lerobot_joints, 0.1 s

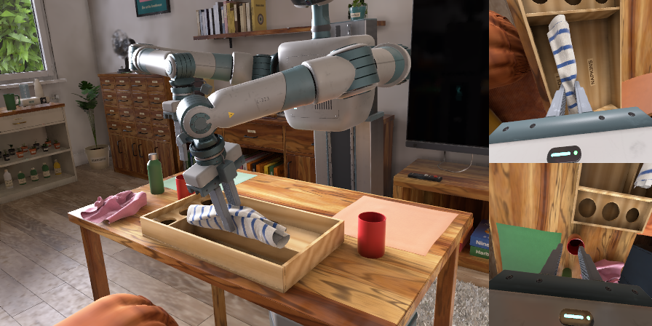R joints 105 42 -101 119 -81 86 -15, 520 -224 152, 0 0 -100, 100 0 0, 40. L joints 94 15 -106 53 114 -93 -57, 705 106 86, -30 0 -95, -95 5 30, 21. Torso joints 604. Base. Camera 1309 674 460, -72 -63 -28, -64 77 -6
{"right_j1.pos": 105.5, "right_j2.pos": 42.0, "right_j3.pos": -101.0, "right_j4.pos": 119.0, "right_j5.pos": -80.9, "right_j6.pos": 85.7, "right_j7.pos": -14.5, "right_grip.pos": 31, "left_j1.pos": 93.6, "left_j2.pos": 14.6, "left_j3.pos": -105.8, "left_j4.pos": 53.0, "left_j5.pos": 113.9, "left_j6.pos": -93.2, "left_j7.pos": -56.7, "left_grip.pos": 16, "t1.pos": 604.2, "forward.pos": 0.0, "left.pos": 0.0, "turn_left.pos": 0.0}

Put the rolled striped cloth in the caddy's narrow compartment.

{"right_j1.pos": 105.5, "right_j2.pos": 42.0, "right_j3.pos": -101.0, "right_j4.pos": 119.0, "right_j5.pos": -80.8, "right_j6.pos": 85.7, "right_j7.pos": -14.5, "right_grip.pos": 31, "left_j1.pos": 92.9, "left_j2.pos": 13.3, "left_j3.pos": -105.8, "left_j4.pos": 49.6, "left_j5.pos": 113.0, "left_j6.pos": -92.9, "left_j7.pos": -58.1, "left_grip.pos": 12, "t1.pos": 604.2, "forward.pos": 0.0, "left.pos": 0.0, "turn_left.pos": 0.0}
